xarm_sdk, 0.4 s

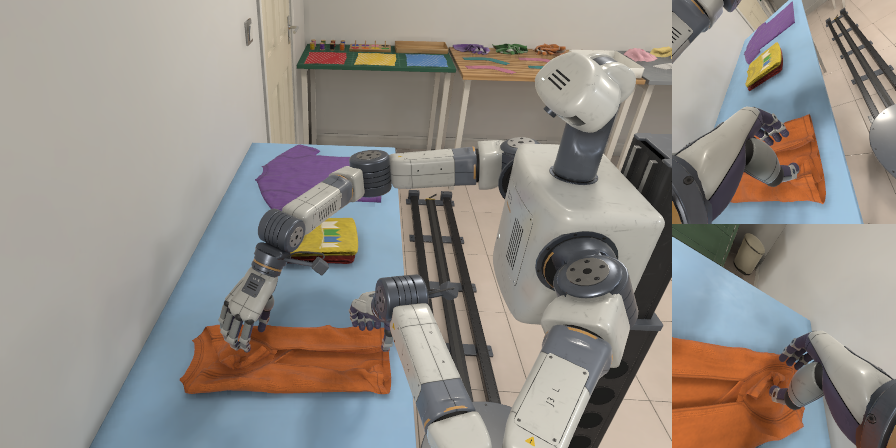R 631 122 98, 12 -4 -99, 41 91 2, 42, tips 15 19 124, 21 75 125, 4 76 125, -13 76 122, -28 78 109. L 378 96 92, 0 0 -100, -34 94 0, 44, tips 15 -17 124, 21 -77 125, 4 -77 125, -13 -77 122, -28 -79 109. Base. Camera 426 797 816, 5 -83 -55, -100 -6 1
right.set_servo_cartesian([631.3, 122.5, 98.2, 179.0, 7.4, 155.5])
right.set_gripper_position(370)
right.move_thumb(14.9, 19.0, 124.3)
right.move_index(21.0, 75.5, 125.4)
right.move_middle(3.9, 76.2, 125.3)
right.move_ring(-12.6, 76.2, 121.6)
right.move_little(-27.5, 77.8, 109.3)
left.set_servo_cartesian([377.7, 96.0, 92.5, -179.8, 0.2, -160.1])
left.set_gripper_position(393)
left.move_thumb(15.0, -17.2, 124.2)
left.move_index(21.3, -76.6, 125.4)
left.move_middle(4.1, -76.6, 125.2)
left.move_ring(-12.7, -77.2, 121.7)
left.move_little(-27.6, -79.2, 109.4)
base.move(0.0, 0.0, 0.0)

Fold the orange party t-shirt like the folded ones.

right.set_servo_cartesian([648.2, 118.5, 68.6, 177.4, 7.7, 163.1])
right.set_gripper_position(291)
right.move_thumb(15.3, 23.2, 124.0)
right.move_index(21.0, 71.1, 125.1)
right.move_middle(3.9, 70.7, 124.9)
right.move_ring(-12.6, 71.1, 121.6)
right.move_little(-27.3, 72.9, 109.3)
left.set_servo_cartesian([378.0, 95.9, 92.3, -179.7, 0.2, -160.2])
left.set_gripper_position(395)
left.move_thumb(15.1, -17.1, 124.2)
left.move_index(21.2, -76.5, 125.4)
left.move_middle(4.1, -76.4, 125.2)
left.move_ring(-12.6, -76.7, 121.7)
left.move_little(-27.5, -79.4, 109.4)
